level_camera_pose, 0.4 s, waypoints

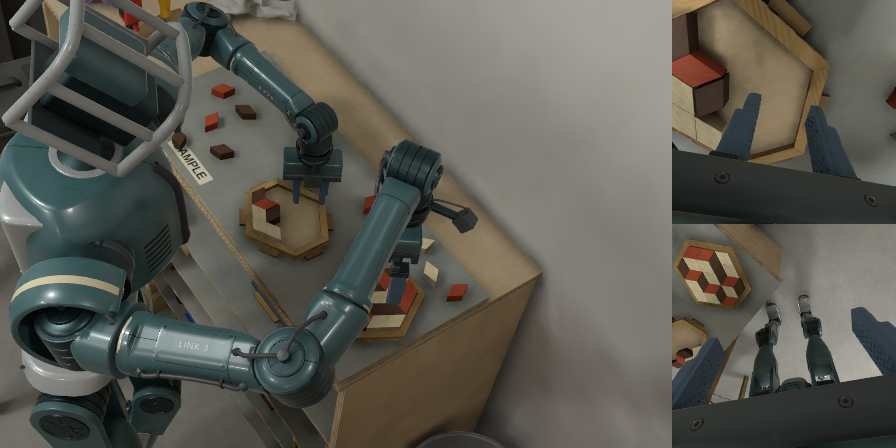R 179 1131 853, 0 100 0, -3 0 -100, 110. L 67 1454 1250, -1 100 1, 100 1 2, 40. Base. Camera 1527, 6 77 63, 100 -8 0
R545783463500600500497500400110 L517863563499600501600501502040 B500500500

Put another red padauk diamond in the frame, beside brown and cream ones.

L549864571499600500600501490040
